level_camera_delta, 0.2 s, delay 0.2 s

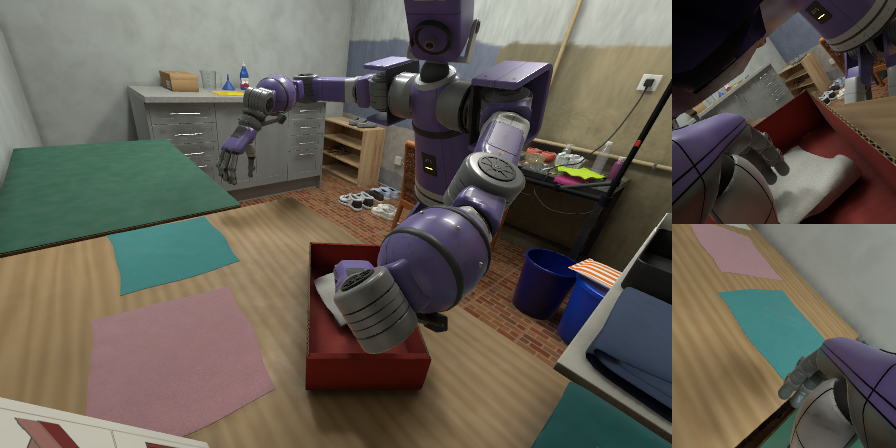R -246 313 853, 0 100 1, -45 1 -89, 57, tips 15 11 125, 21 83 125, 4 83 126, -13 83 122. L 65 375 415, -2 94 34, 6 34 -94, 57, tips 15 -10 124, 21 -82 125, 4 -82 125, -12 -83 121. Base. Camera 406, 4 46 89, 100 -8 0

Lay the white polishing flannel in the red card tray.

R500500500500500500499t500500500i500500500m500501500r500500500 L501493500498500500504t500502500i500500501m500500500r500500500 B500500500
